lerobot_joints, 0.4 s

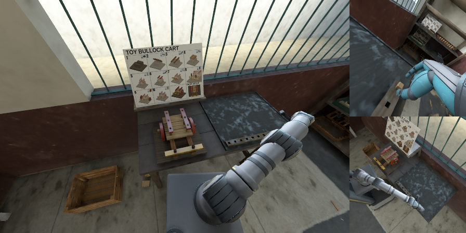R joints 58 65 -1 43 -5 32 27, 427 -567 830, 20 3 -98, 21 -98 1, 23, tips 13 15 104, 13 64 105, 5 36 62. Torso joints 479. Base. Camera 17 155 1448, 65 -2 -76, -3 -100 0
{"j1.pos": 57.6, "j2.pos": 65.5, "j3.pos": -0.8, "j4.pos": 43.4, "j5.pos": -5.0, "j6.pos": 32.1, "j7.pos": 27.0, "grip.pos": 28, "thumb_x.pos": 13.0, "thumb_y.pos": 14.6, "thumb_z.pos": 104.4, "index_x.pos": 13.0, "index_y.pos": 63.8, "index_z.pos": 105.2, "middle_x.pos": 5.5, "middle_y.pos": 36.3, "middle_z.pos": 62.4, "t1.pos": 479.4, "forward.pos": 0.0, "left.pos": 0.0, "turn_left.pos": 0.0}

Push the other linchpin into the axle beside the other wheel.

{"j1.pos": 57.6, "j2.pos": 65.2, "j3.pos": -0.9, "j4.pos": 44.5, "j5.pos": -5.0, "j6.pos": 31.3, "j7.pos": 27.1, "grip.pos": 29, "thumb_x.pos": 13.0, "thumb_y.pos": 16.0, "thumb_z.pos": 104.4, "index_x.pos": 13.1, "index_y.pos": 63.5, "index_z.pos": 105.2, "middle_x.pos": 5.5, "middle_y.pos": 36.3, "middle_z.pos": 62.6, "t1.pos": 479.4, "forward.pos": 0.0, "left.pos": 0.2, "turn_left.pos": 0.0}
